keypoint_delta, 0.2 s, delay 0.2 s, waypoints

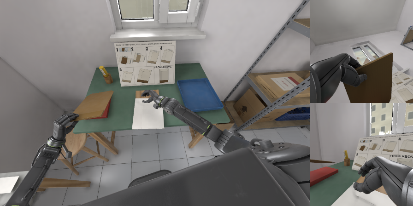R -70 543 441, -78 61 13, -15 -39 91, 25, tips 13 21 104, 18 57 105, 3 60 105, -10 59 102, -23 61 92. L -370 475 267, 52 10 85, -5 99 -9, 1, tips 14 -35 103, 17 -50 105, 5 -47 105, -10 -43 102, -22 -44 91. Base. Camera 633, 0 80 60, 100 0 0

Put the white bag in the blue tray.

R519502472491488480473464472t500499500i500501500m500500500r500501500l500501500 L468498557496496502496504502t496474485i499524487m499511494r501505498 B500500500
